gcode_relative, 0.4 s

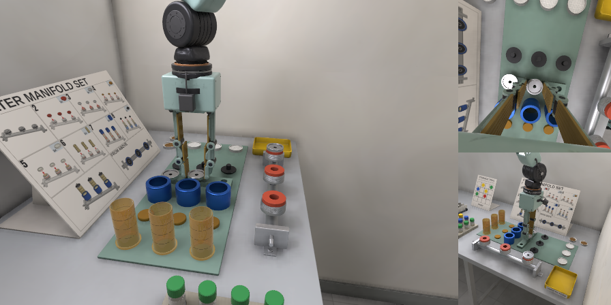R 753 -328 55, 0 0 -100, -100 -1 0, 47. Camera 582 267 389, 13 -90 -43, -99 -15 2

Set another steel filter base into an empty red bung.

G91 G1 X-46.7 Y4.0 Z43.9 A0.0 B0.0 C0.0 S41.6
